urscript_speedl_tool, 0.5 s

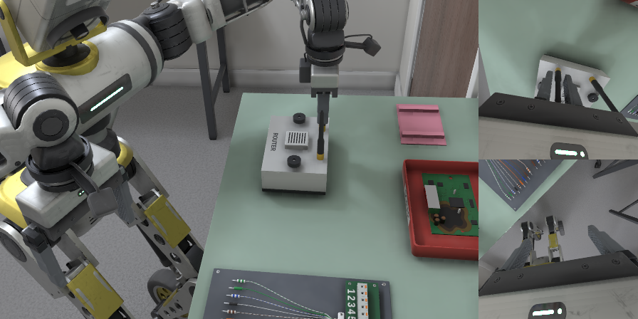R -223 512 440, 0 100 0, -56 0 -83, 110. L 117 623 837, 0 100 0, -11 0 -99, 23. Base. Camera 725, -5 66 75, 100 7 0

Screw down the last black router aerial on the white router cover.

speedl(in_tool([0.000, 0.000, 0.000, 0.00, 0.00, 0.00]), a=5) # right
rq_move(0) # right
speedl(in_tool([-0.001, 0.000, 0.000, 0.00, 0.00, -2.02]), a=5) # left
rq_move(203) # left
set_base([0.000, 0.000, 0.000])
